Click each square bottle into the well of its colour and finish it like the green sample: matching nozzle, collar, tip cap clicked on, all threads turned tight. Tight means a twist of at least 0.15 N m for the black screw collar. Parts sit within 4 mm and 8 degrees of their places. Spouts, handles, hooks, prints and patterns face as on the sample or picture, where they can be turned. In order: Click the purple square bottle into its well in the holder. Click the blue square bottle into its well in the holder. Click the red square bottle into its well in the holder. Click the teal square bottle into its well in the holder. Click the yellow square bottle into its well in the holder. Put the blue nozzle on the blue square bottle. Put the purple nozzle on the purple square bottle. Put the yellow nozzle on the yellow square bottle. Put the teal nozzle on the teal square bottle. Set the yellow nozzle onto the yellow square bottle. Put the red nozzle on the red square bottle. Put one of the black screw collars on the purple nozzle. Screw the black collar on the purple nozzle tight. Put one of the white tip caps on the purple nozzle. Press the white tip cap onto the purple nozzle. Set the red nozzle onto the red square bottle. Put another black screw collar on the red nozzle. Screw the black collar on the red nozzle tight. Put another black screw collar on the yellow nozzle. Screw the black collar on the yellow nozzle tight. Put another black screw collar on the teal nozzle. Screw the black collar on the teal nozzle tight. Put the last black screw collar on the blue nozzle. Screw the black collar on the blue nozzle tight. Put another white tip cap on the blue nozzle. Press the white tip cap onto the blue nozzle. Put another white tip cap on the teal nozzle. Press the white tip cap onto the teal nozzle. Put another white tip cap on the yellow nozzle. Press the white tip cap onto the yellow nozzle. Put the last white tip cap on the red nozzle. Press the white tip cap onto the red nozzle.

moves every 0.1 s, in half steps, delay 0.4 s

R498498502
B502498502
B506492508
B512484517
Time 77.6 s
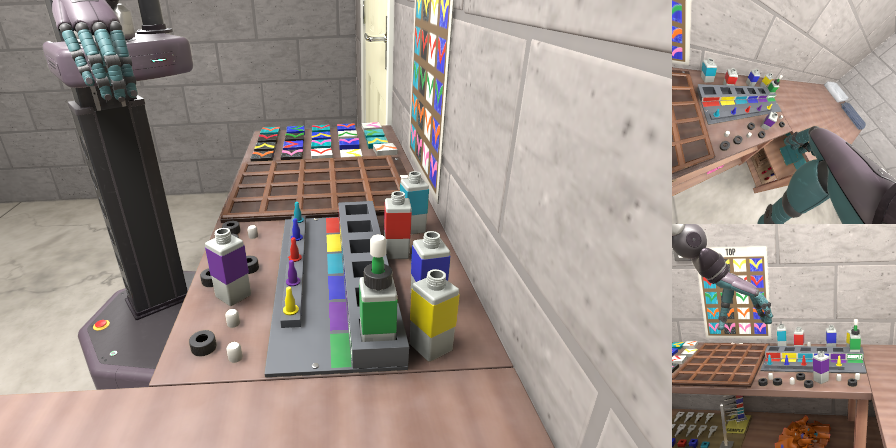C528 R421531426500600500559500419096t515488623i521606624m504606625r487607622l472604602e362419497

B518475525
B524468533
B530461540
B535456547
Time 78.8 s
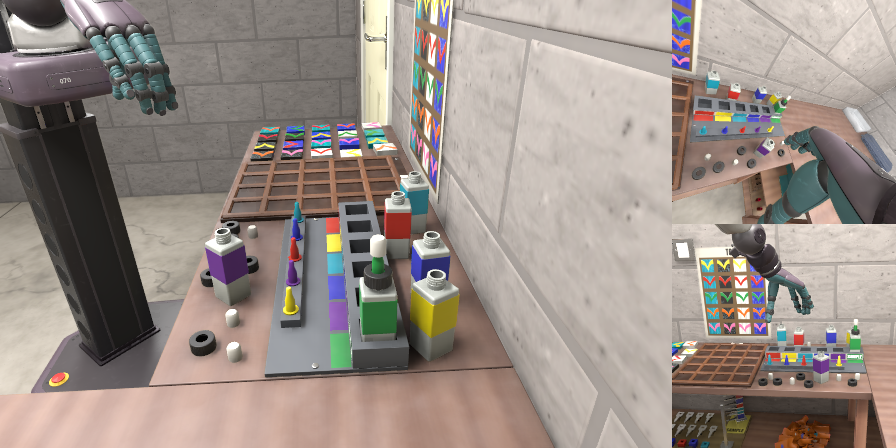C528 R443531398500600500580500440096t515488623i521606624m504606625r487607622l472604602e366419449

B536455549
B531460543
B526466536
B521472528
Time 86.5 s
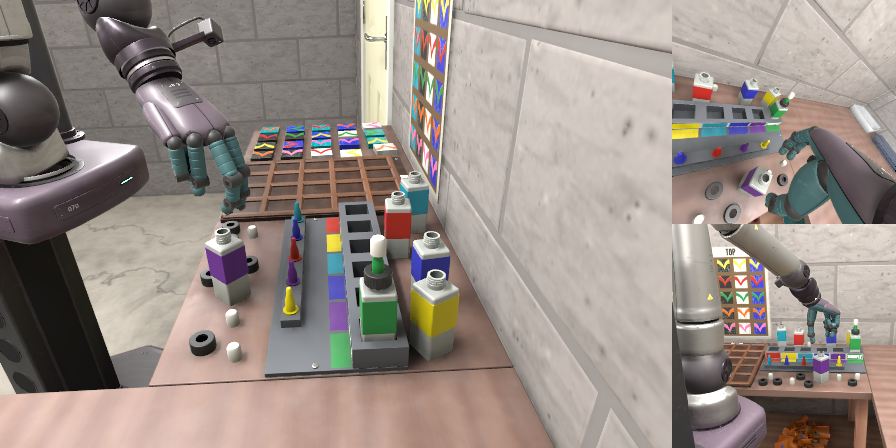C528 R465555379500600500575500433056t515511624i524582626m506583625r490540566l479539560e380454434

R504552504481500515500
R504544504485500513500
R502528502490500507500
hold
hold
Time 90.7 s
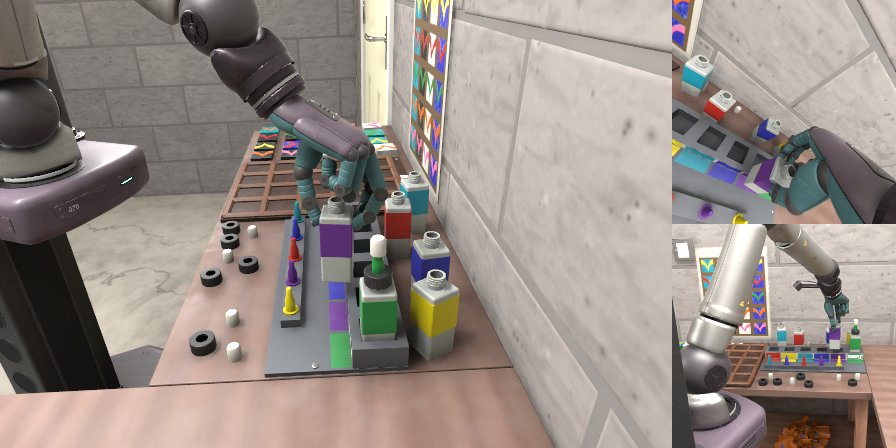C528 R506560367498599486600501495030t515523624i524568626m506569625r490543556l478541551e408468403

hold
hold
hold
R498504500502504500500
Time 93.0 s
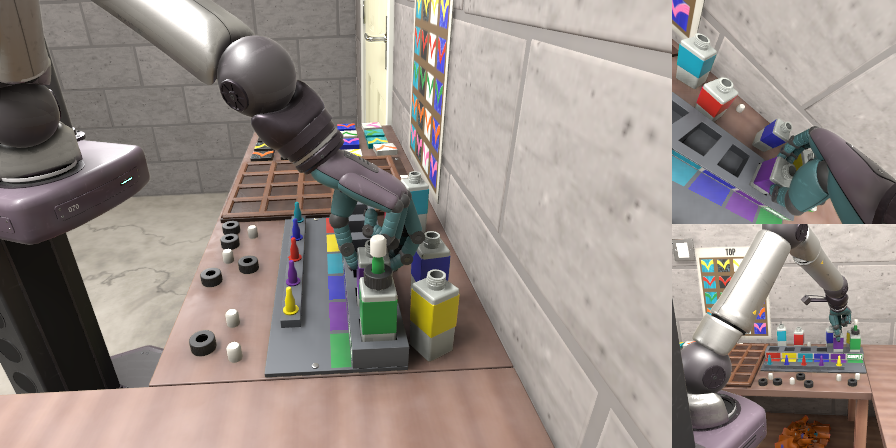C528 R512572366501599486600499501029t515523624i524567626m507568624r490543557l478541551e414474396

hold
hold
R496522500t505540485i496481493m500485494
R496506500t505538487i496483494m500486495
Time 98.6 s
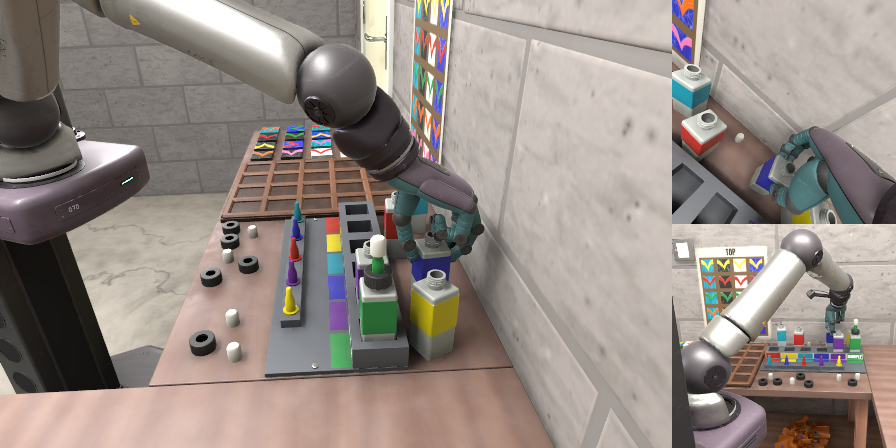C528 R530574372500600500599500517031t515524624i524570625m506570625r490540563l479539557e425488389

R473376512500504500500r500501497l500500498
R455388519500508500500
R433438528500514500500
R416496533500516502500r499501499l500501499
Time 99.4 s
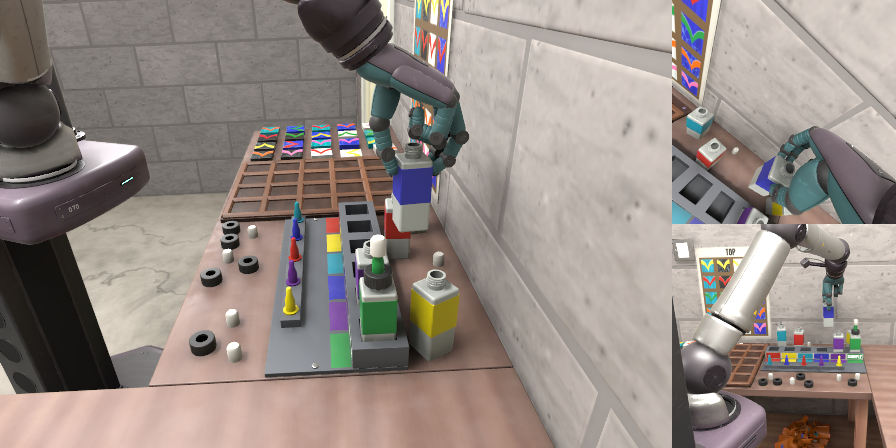C528 R522547376501600500599499511030t515524624i524569625m507570625r491541557l479540552e415474397

R488542505
R496518502
hold
R498500500
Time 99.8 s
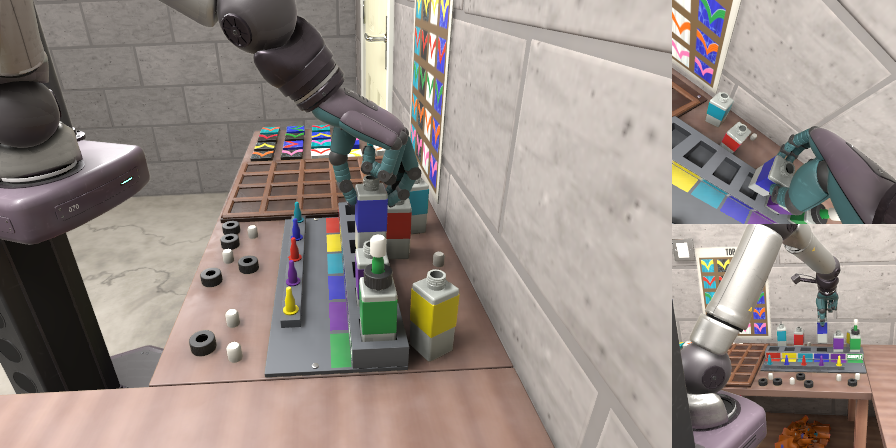C528 R511560380500600500600500504030t515524624i524569625m507570625r490542556l478541551e408469400

hold
hold
R498504498502502498500
R498508498504502498500
R496516498504502498500
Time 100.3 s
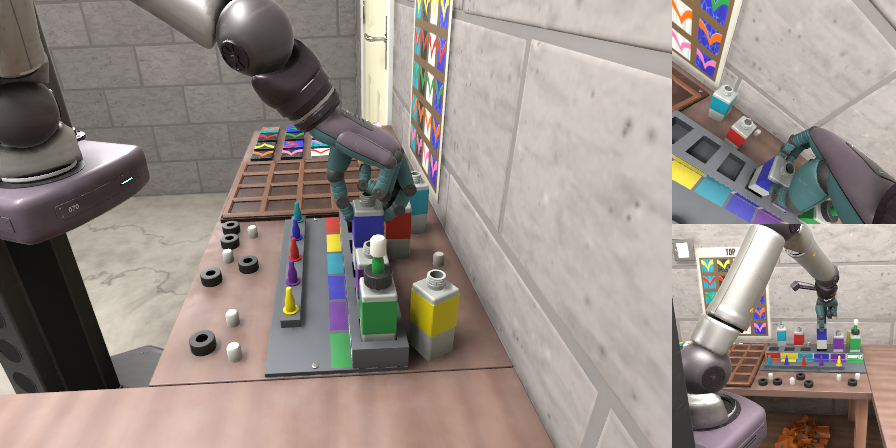C528 R511564380500600500600500504030t515524624i524569625m507570625r490542556l478541551e409470399

R498518498
R498524498
R498528500t503519495r500501500
R498522500
hold
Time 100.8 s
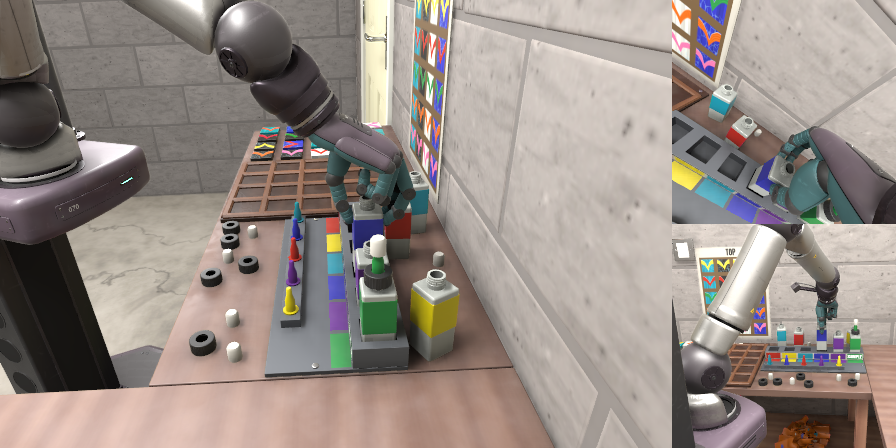C528 R511565380501600501600499503030t515524624i524569625m507570625r490542556l478541551e409471398

hold
hold
R498506500t502524493i498488496m499489496
R498514500t504536486i498481494m499483493l500500501
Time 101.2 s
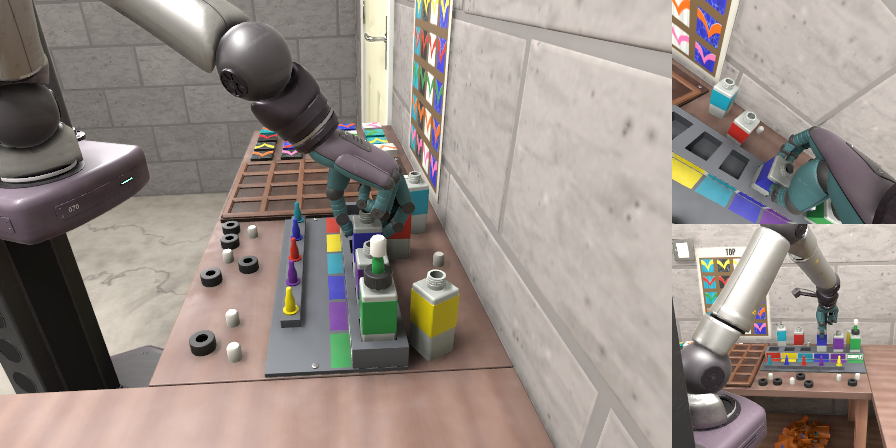C528 R511570380501600502600499503030t516524624i524569625m507569625r490543556l478541551e410472396

R498524500t504539483i498480493m499481492
R498530500t505540483i497479493m499480492
R498534500
R496542502t504540483l500500499
R498544502
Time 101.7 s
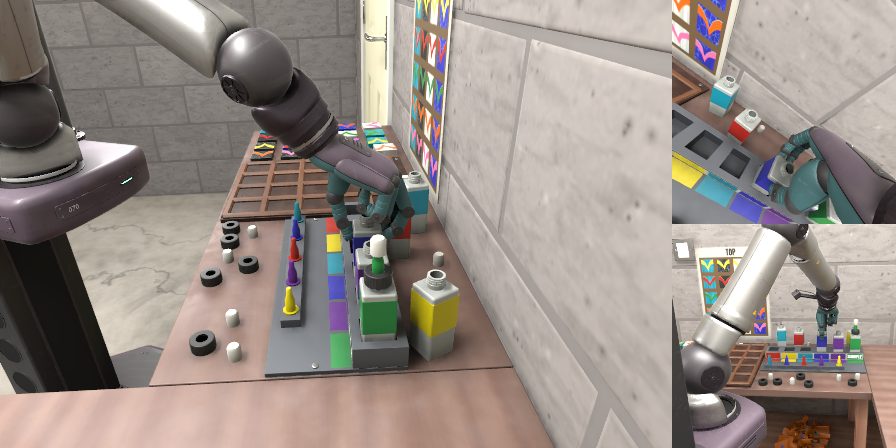C528 R511572380501600502600499503030t516524624i524569625m506569625r490543556l478541551e411473395

R498542500
hold
hold
R496520500t504539484i499481495m500483494
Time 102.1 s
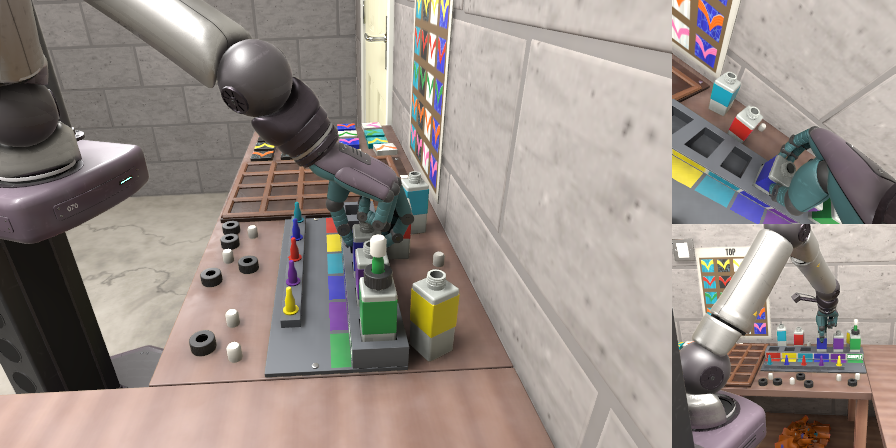C528 R511573380502600501600498503029t516524624i523568625m506568624r490543556l478542551e412474394

R496504500t503537486i499483495m500485495
R496498500t503534488i499484496
R496494500t503533489i498485496m499486496
R496494500t502532489
Rt502531490i498485496m499487496
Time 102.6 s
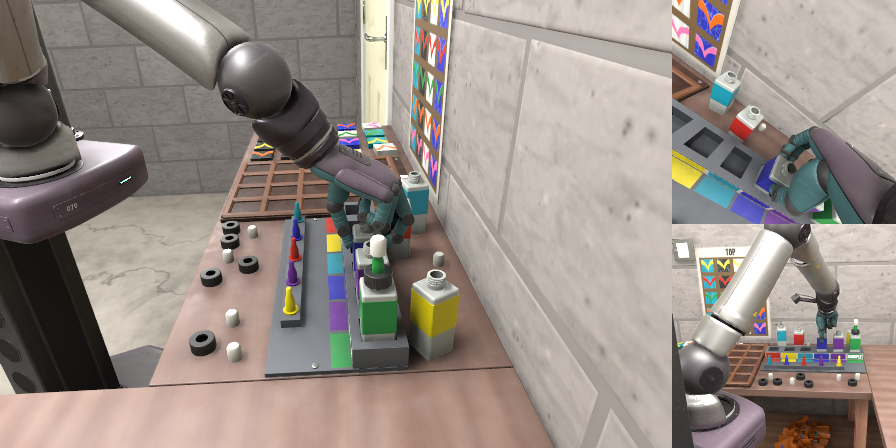C528 R511573380503600501600497503029t516523624i523568624m506568624r490543556l478541551e412474394

hold
Rt502530490i498486496
hold
Rt501523493i498489497m499490496
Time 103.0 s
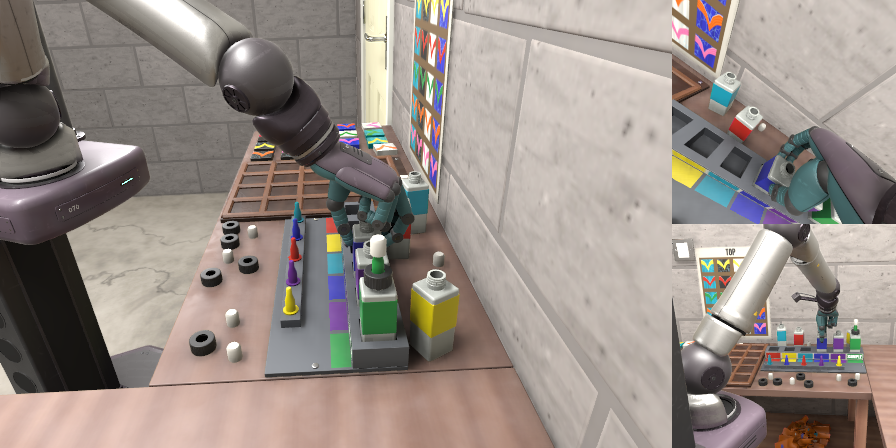C528 R511573380501600502600499503030t516523624i524568625m507568625r490543556l478541551e411474395

Rt500508498i500496499m500496499
R498494500t500499500i501501500m500501500
Rt500497500i501503500m500503500
R498490502t500495500i500505500m500505500
R500468508498500502500t500486500i499514500m500514500r500498503l501499503
R507446518496500502500t500490500i499510500m500510500r500499503
R525436545496502502500m500506500r500498507l501498506
R538446574498506502500t499500500r500500504l500499503
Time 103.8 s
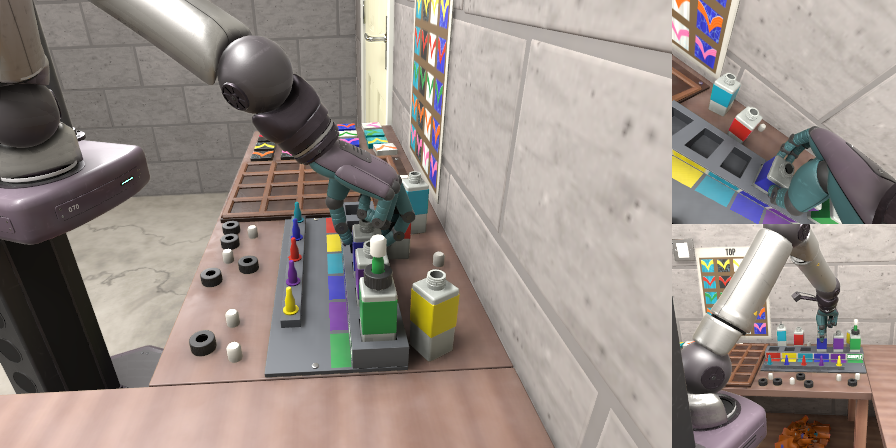C528 R511572380501600502600499503035t516521624i524571625m506571625r490543556l478541551e411473395

R551470595500508500500r500500502
R552492599500508500500r500500502l500500502
R543510584500508500500
R532518562
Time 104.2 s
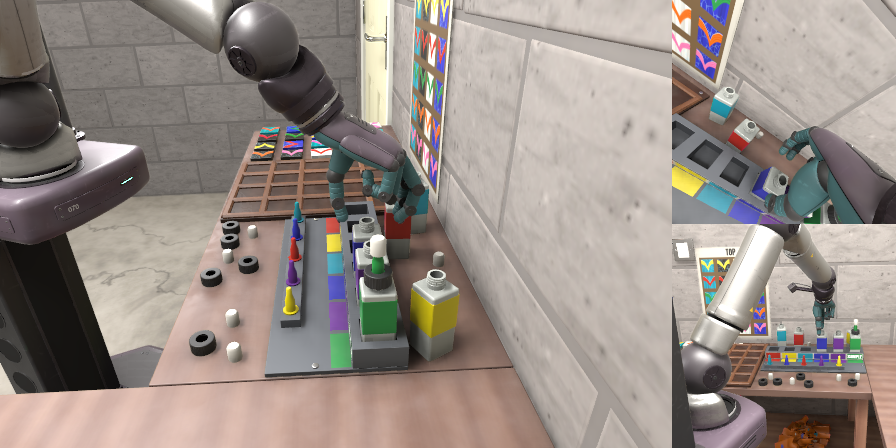C528 R514563386500600500600500502057t516510624i523582625m507582625r490541562l478539556e411469403

R516516533r500500502l501500502
R505508514
Rr500499501
Rr500499501
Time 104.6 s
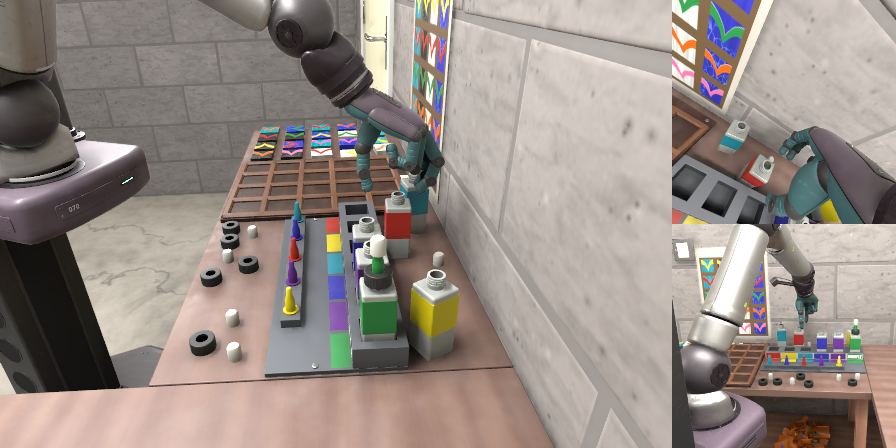C528 R522563401500600500600500497056t515511625i523582625m507582625r490541564l478539558e418469413

hold
R498502498t500505500i500495500m500495500
R498518498
R498534498498502500500t500505500i500495500m500495500
R498546498t500504500i500495500m500495500
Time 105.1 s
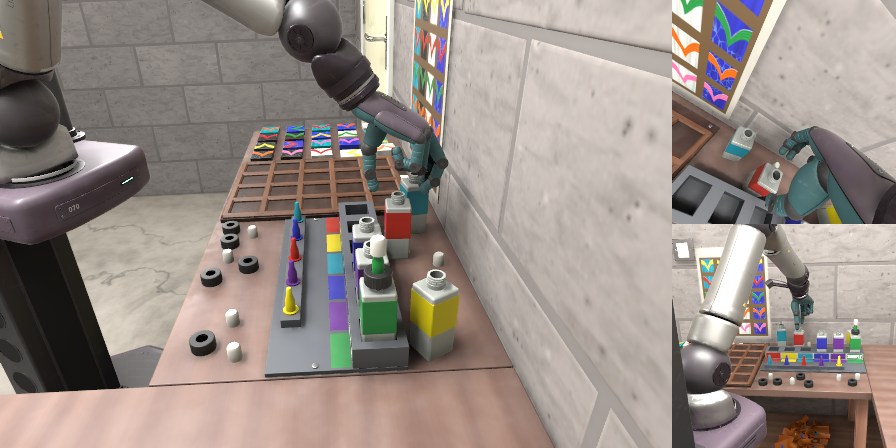C528 R523564403500600500600500497056t515511625i523582625m507582625r490540566l479539559e419470414

R498544498t500504500i500495500m500495500
R498530498t500504500i500495500m500495500
R498518498t500504500i500495500m500495500
R498506500t500505500i500495500m500495500
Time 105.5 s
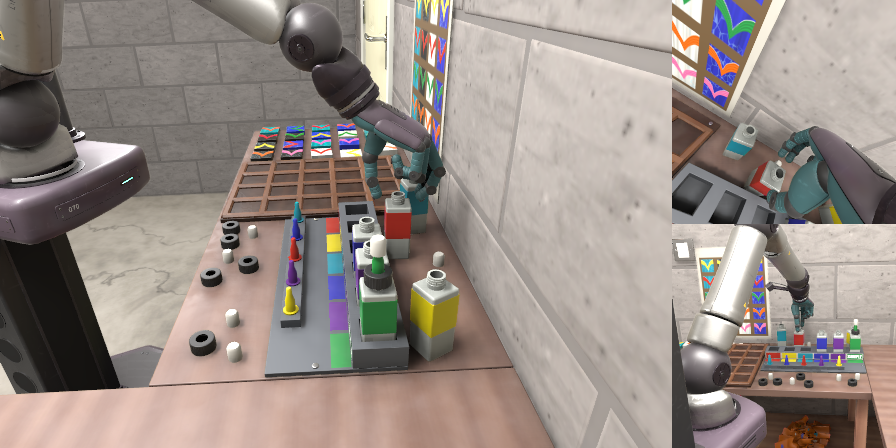C528 R523568403500600500600500496046t515516625i523577625m506577625r490540566l479539559e420471413

Rt500505500i500495500m500495500
Rt500501500i500499500m499500500
R498502500t501508498i500497499m500497499r500500499l500500499
Rt501516496i499493498m500494497r500500497l500500497
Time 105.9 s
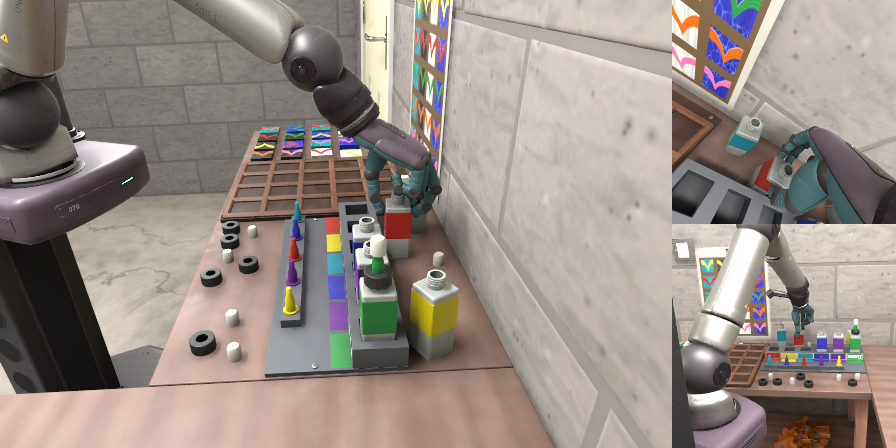C528 R523573403500600499600500496035t515520625i523570625m506570625r490540566l479539559e423473413

Rt502521495i499490498m500491497
Ri499491498r500500497l501500497
Ri499490497m499490497r500500497l501501498
Rr500500497l501501498
Rr500500497l500500498
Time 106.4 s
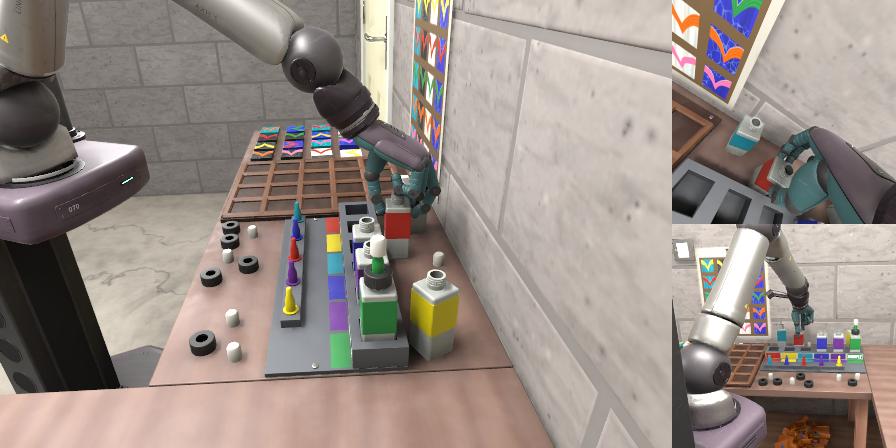C528 R523574403500600499600500496031t515523624i523569625m506569625r490540564l479539558e423473413

hold
R498496498m500491497r500501497l500500498
R498468500
R496434500
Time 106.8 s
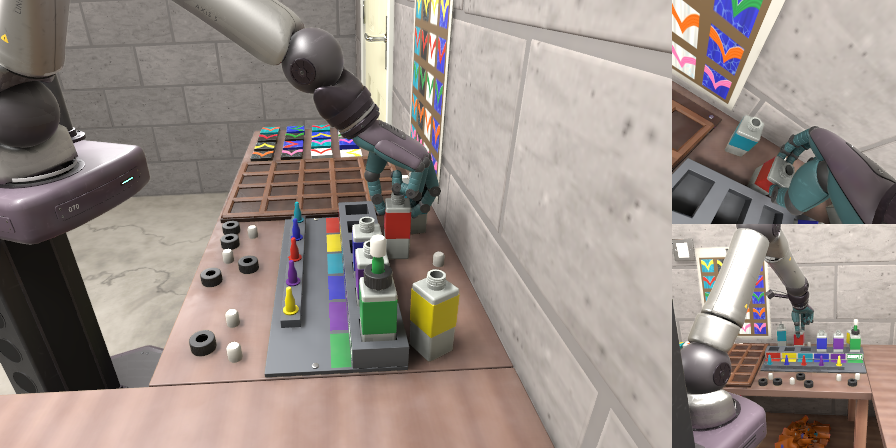C528 R523574403500600499600500496030t515523624i523568625m506568625r491540560l479540554e423473413

R491398511500498498500r499501499l500501499
R481390525
R463420554500494500500
R446464581500492500500t501520495r500501499l500501499
R435508596500490500500
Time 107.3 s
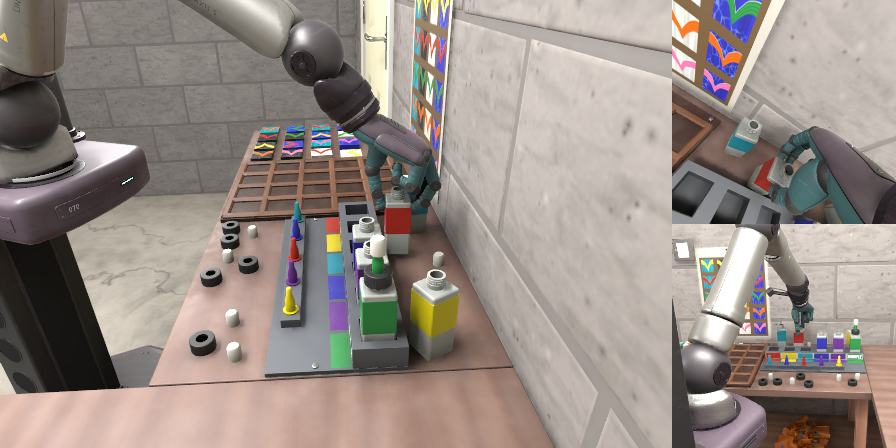C528 R523570403500600499600500496030t515522624i524568625m506568625r491541558l479540552e421471414

R437530594500490500500
R450542573
R467542548
R481530523502498500500
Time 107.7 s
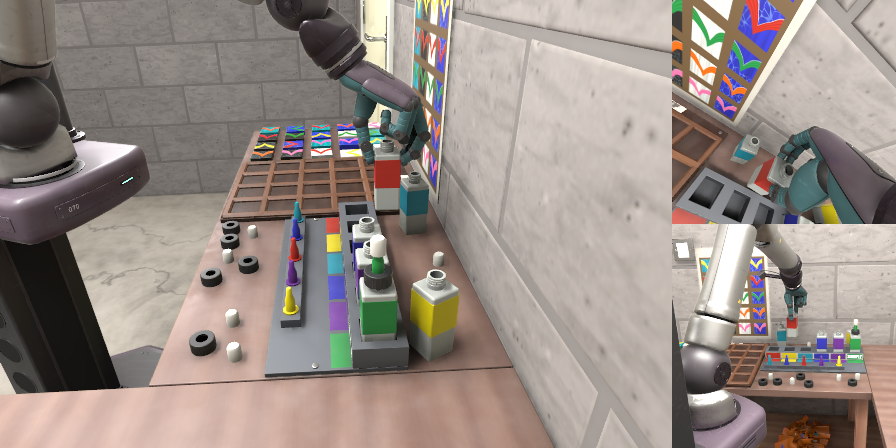C528 R519556410500600499600500499030t515523624i524568625m506568625r490542557l478541552e412465419

hold
hold
hold
hold
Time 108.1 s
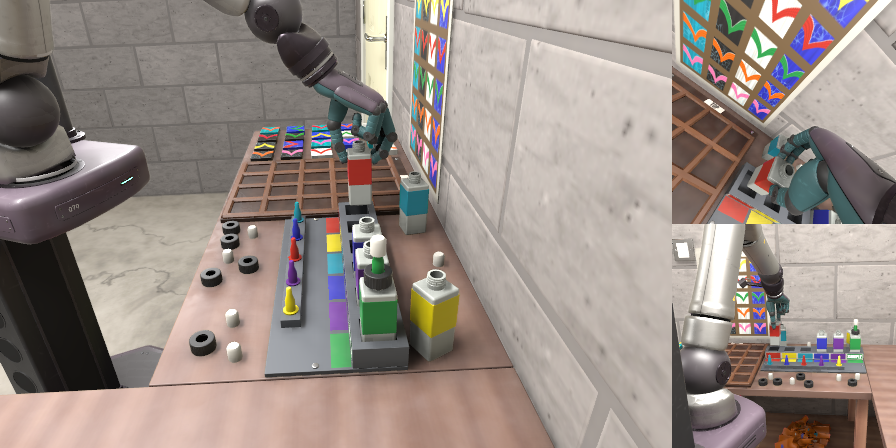C528 R510562424500600499600500503030t515523624i523568625m506568625r490542556l478542551e408462424

hold
R500502496498500502500
R502508496
R502514496496500502500
R500518498
R498522500
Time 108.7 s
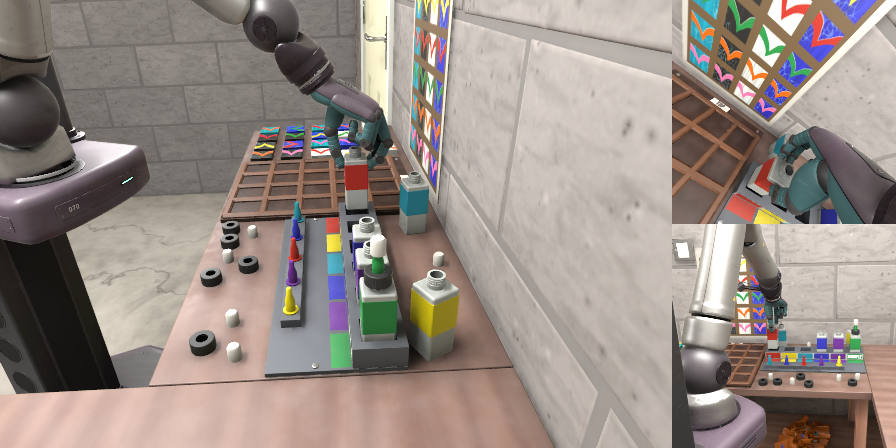C528 R509564426500600500600500504030t515523624i523568625m506568625r490542556l478542551e409462424

R498528498
R498522498
hold
hold
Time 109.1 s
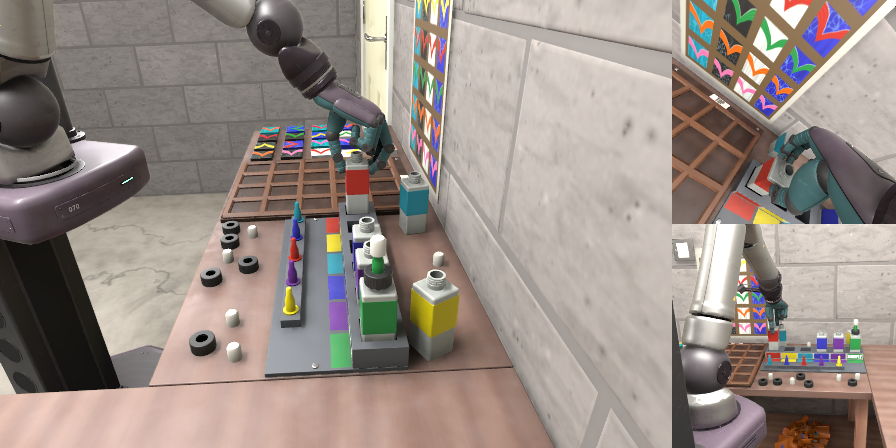C528 R510566425499600498600501504030t515523624i523568625m506568625r490542556l478542551e411463425

hold
R496506498t502525492i499488497m500489496r500501500
R496514498t504537485i498482494m499483493
R496524498t504540483i498480494m499481492
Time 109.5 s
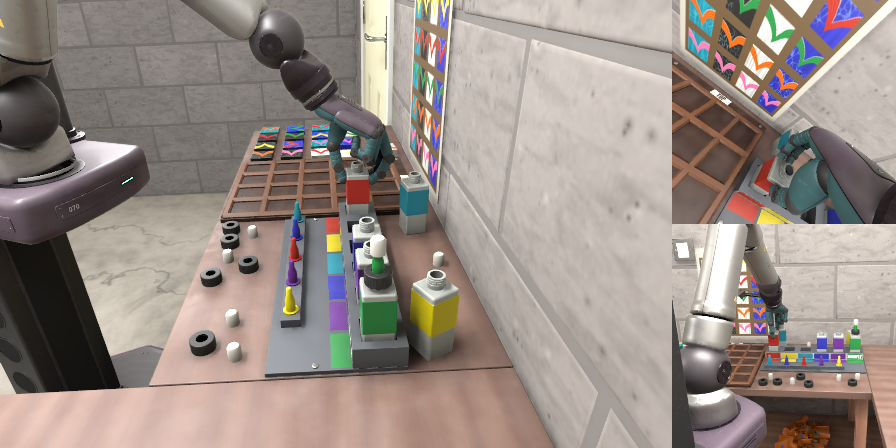C528 R510570425499600498600501504030t515523624i524568625m506568625r490542556l478542551e412464424

R498530500t504541483i497479493m499480492
R498534500t504540483
R498544498
R496544498
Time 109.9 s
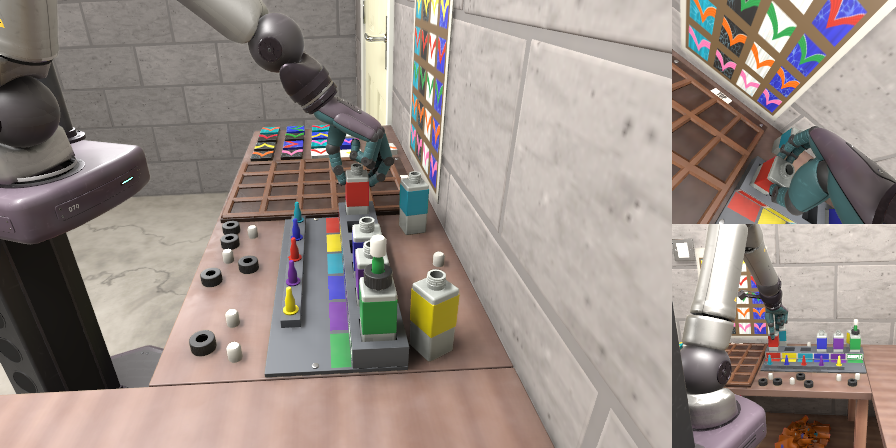C528 R509571425499600498600501504029t515524624i524568625m506568625r490543556l478542551e413464424

hold
hold
hold
R496520498t505541484i498483495m499484494
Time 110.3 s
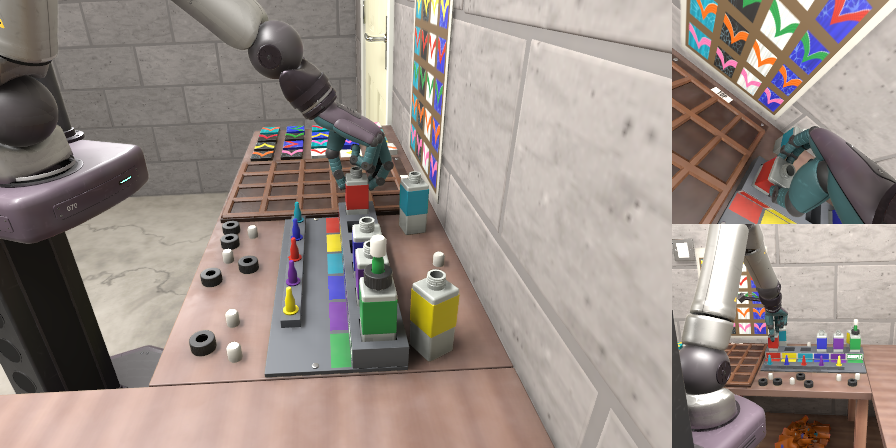C528 R510573425500600498600500504029t514522624i523566624m506566623r490543556l478542551e415465424

R496504498t504538486i499484495m499486495
R496498498t504536488i499485496m499486496
R496494496t504535488i499486496m500487496
R496494498t503534489
Rt503532489i498486496
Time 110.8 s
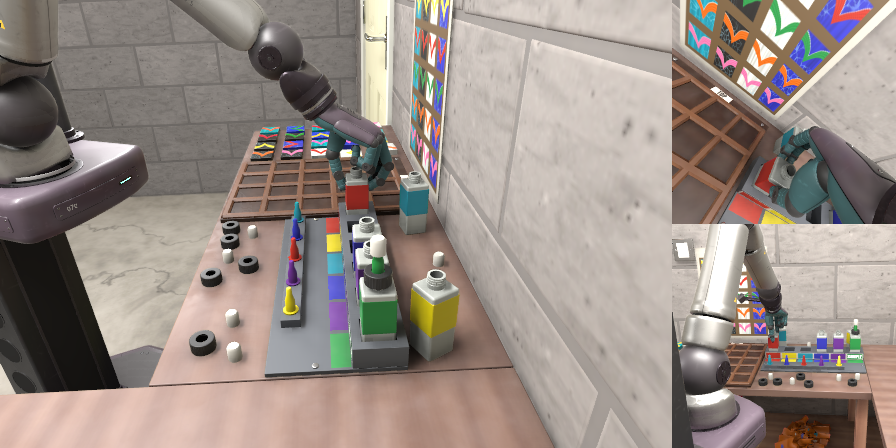C528 R510573425500600498600500504029t514522624i523566624m506566623r490543556l478542551e415465424

Rt503532490
Rt503531490i498487496m499487495
hold
Rt502524494i499490497m499490497
Rt500508499i500496499m500497499
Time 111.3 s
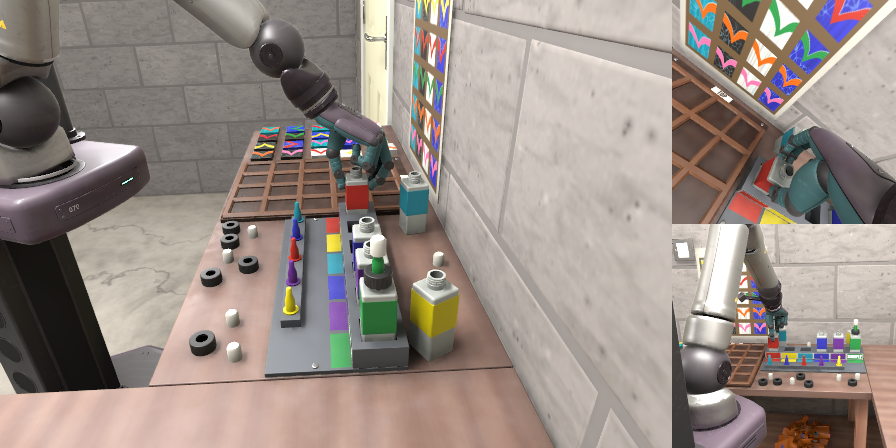C528 R510573425499600498600501504030t515522624i524567625m507567624r490543556l478542551e414465424

R498494498500498502500t500499500i500501500m500501500
Rt500497500i500503500m500503500
R498492498t500496499i500505500m500505500
R498482498502492498500t500488499i500515500m500515500r500499502l500498504
R498470500502484498500t500491500i500512501m500512501r500498506l500499503
R498466498502470498500t500495500r500499504l501498505
R500468500500462498500i500501500m499501500l500500503
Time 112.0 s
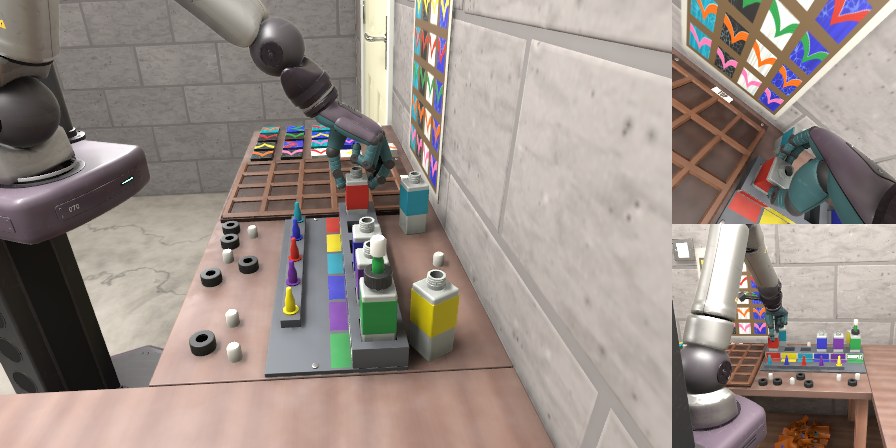C528 R510572425499600498600501504034t515519625i524569625m507569625r490543556l478542551e414465424

R506472498498456498500t500501500m499500500r500500502l500500503
R510474497496454498500t500501500l500500502
R514476497496454498500r500500502
R514480497498454498500r500500502l500500501
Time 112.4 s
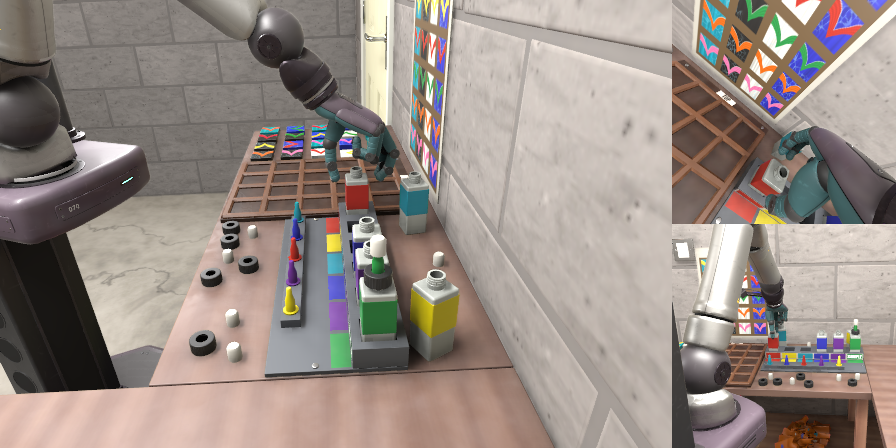C528 R510568425499600498599501512057t515510624i524582626m507582625r490541561l478540555e411464419

R516482497498454498500l501500501
R518484495498454498500r500500502
R522488495498454498500
R522492495498454498500r500499501l500499501
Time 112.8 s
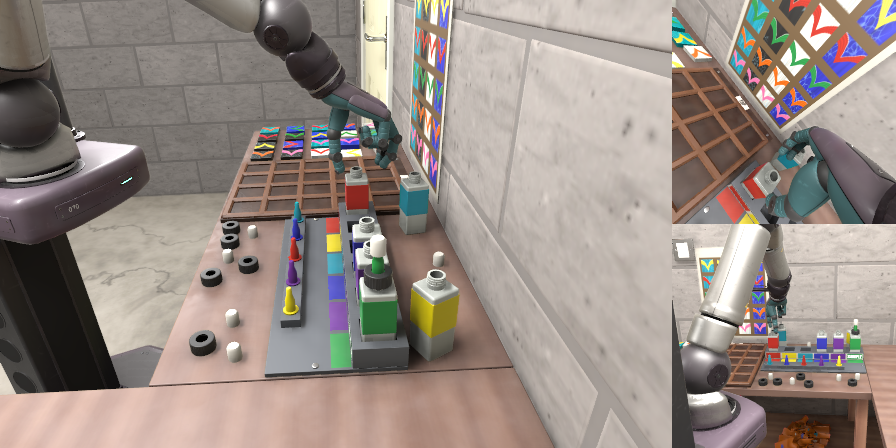C528 R512563425501600496591501541056t515511624i524582625m506582625r490541563l478540558e411468406

R522494497498454498500r500499501
R522496495498454496500
R522496497500454496500
R524500495500454496500
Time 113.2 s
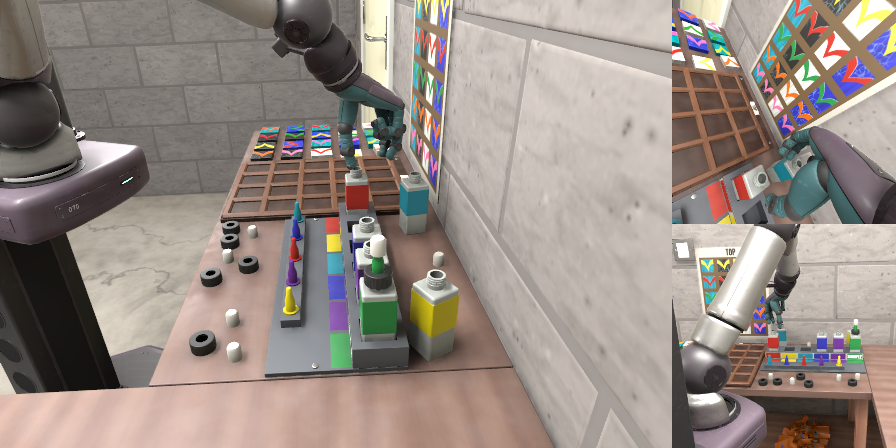C528 R515561424503600495578501562056t515511624i524582625m506582625r490541565l479540559e414472399

R524500495498454498500
R524502497498454498500
R522502497498454496500
R522504497500454496500
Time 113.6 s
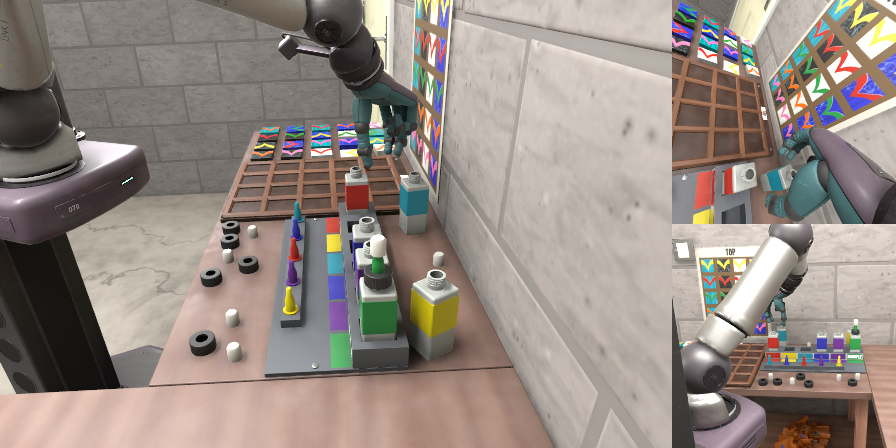C528 R520560423507600495556500583056t515511624i524582625m506582625r490540566l479539560e421482391

R522504495500454496500
R524506495500456496500
R522508495500456496500
R522508497500454496500
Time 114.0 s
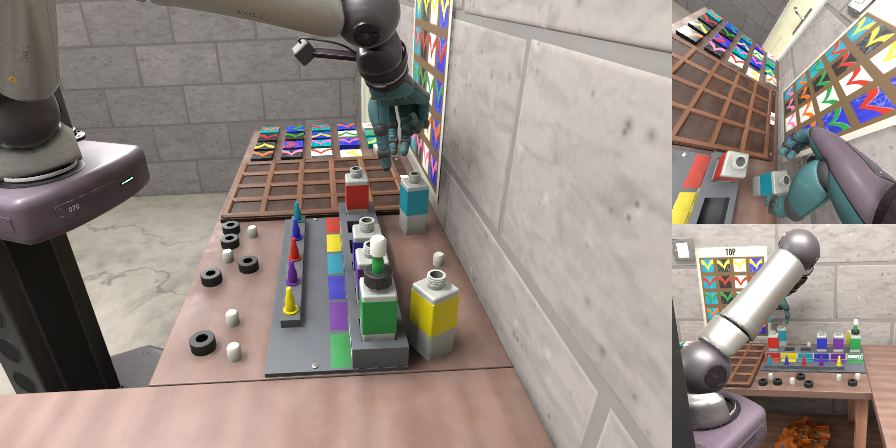C528 R524561423509600496534501594056t515511624i524582625m506582625r490540566l479539560e427489390

R518512497500454498500
R516514497500456498500
R508512498500470498500
hold
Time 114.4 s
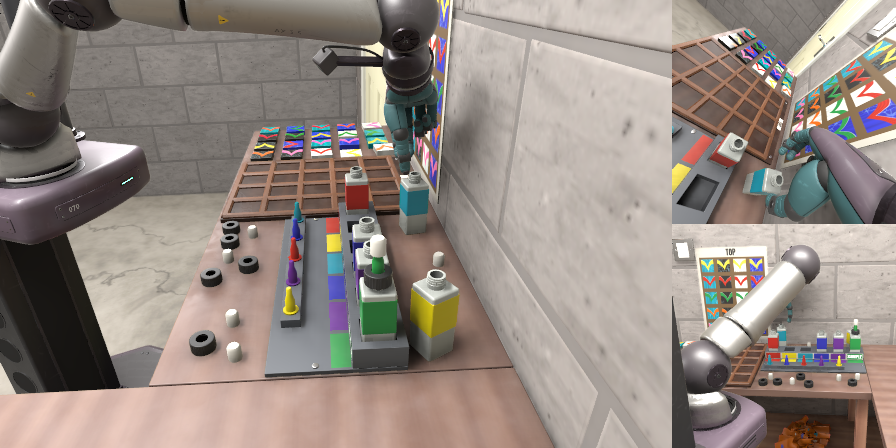C528 R529562422512599499504500600056t515511624i524582625m506582625r490540566l479539560e438501392

hold
hold
hold
R500516500t500506500i500495500m500495500
